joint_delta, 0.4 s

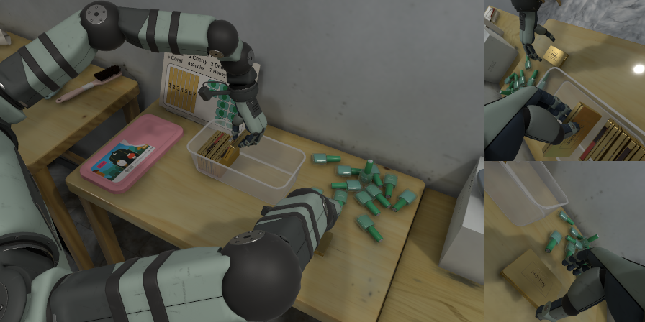R joints 117 33 39 93 20 1 -57, 595 -175 48, 3 0 -100, 88 48 2, 72, tips 13 -3 104, 18 81 106, 3 82 105, -10 82 102. L joints 113 8 61 60 64 -38 -99, 557 76 127, -19 34 -92, -34 86 39, 7, tips 14 -29 104, 18 -48 106, 4 -48 106, -11 -47 102. Torso joints 618. Base. Camera 180 -550 795, 37 60 -71, 85 -53 -1

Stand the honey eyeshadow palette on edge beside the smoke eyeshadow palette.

R462492493487472521491501t500500500i500500500m500500501r500500500 L440533502546444566521493t501481493i499514494m500505498r500502499 B500500500
